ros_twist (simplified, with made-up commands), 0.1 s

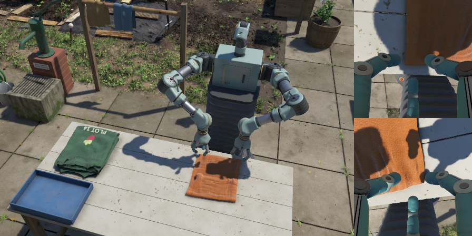R 484 -109 73, 6 3 -100, -67 -74 -6, 43, tips 0 -29 146, 26 15 147, -25 15 147. L 460 115 74, 5 -1 -100, 55 -84 3, 42, tips 0 29 147, 26 -15 147, -26 -15 147. Base. Camera 1757 86 1523, -71 -19 -68, -27 96 1

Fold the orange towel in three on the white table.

right_twist: {linear: {x: -0.028, y: -0.003, z: -0.003}, angular: {x: -0.07, y: 0.09, z: 0.31}}
right_gripper: {position: 0.043}
right_thumb: {thumb_x: 0.000, thumb_y: 0.000, thumb_z: 0.000}
right_index: {index_x: 0.000, index_y: 0.000, index_z: 0.000}
right_middle: {middle_x: 0.000, middle_y: 0.000, middle_z: 0.000}
left_twist: {linear: {x: -0.024, y: -0.008, z: 0.000}, angular: {x: 0.04, y: 0.10, z: -0.09}}
left_gripper: {position: 0.042}
left_thumb: {thumb_x: 0.000, thumb_y: 0.000, thumb_z: 0.000}
left_index: {index_x: 0.000, index_y: 0.000, index_z: 0.000}
left_middle: {middle_x: 0.000, middle_y: 0.000, middle_z: 0.000}
cmd_vel: {linear: {x: 0.000, y: 0.000}, angular: {z: 0.00}}
